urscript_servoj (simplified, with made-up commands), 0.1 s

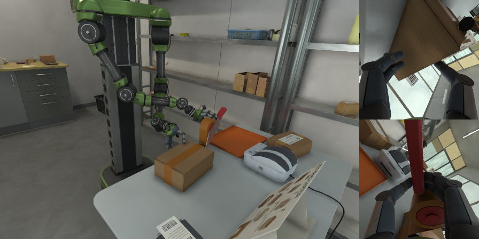R joints -54 21 65 -26 -33 66, 591 283 205, 96 27 2, 11 -46 88, 15, tips 0 -18 145, 12 15 146, -12 15 145. L joints -35 -8 78 -116 -53 -18, 551 40 88, 88 -24 -40, 46 60 66, 60, tips 0 39 145, 12 -38 146, -12 -38 147. Torso joints 618. Base. Camera 1328 -575 666, -72 57 -39, 61 79 4
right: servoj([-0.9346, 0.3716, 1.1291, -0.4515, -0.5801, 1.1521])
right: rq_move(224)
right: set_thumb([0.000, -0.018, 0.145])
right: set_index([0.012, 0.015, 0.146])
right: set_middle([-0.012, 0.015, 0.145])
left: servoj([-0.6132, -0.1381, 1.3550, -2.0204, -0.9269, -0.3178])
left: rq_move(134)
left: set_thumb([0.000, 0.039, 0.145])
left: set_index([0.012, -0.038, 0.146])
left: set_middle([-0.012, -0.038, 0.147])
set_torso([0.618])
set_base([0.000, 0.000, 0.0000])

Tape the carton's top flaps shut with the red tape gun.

right: servoj([-0.9391, 0.3733, 1.1423, -0.4960, -0.6691, 1.0940])
right: rq_move(254)
right: set_thumb([0.000, 0.012, 0.130])
right: set_index([0.012, -0.008, 0.136])
right: set_middle([-0.012, -0.008, 0.134])
left: servoj([-0.6150, -0.1327, 1.3418, -1.9973, -0.9153, -0.3236])
left: rq_move(164)
left: set_thumb([0.000, 0.025, 0.144])
left: set_index([0.012, -0.039, 0.147])
set_base([0.000, 0.000, 0.0002])
